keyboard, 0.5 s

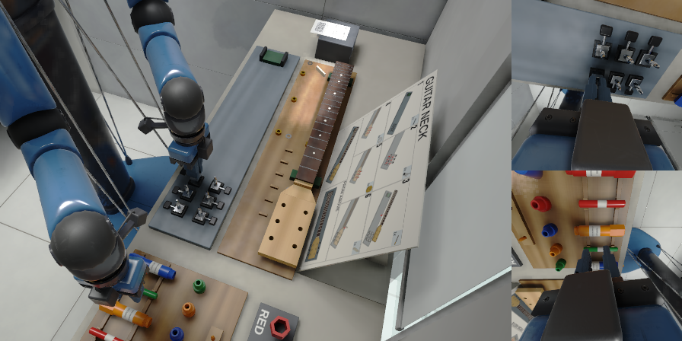R -206 659 192, 0 100 0, -99 0 17, 24. L -118 679 474, -1 100 0, -35 -1 -94, 6. Base. Camera 742, 3 82 57, 100 -3 0

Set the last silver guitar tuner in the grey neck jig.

L> a1 f11 i5 q1 j2 x6
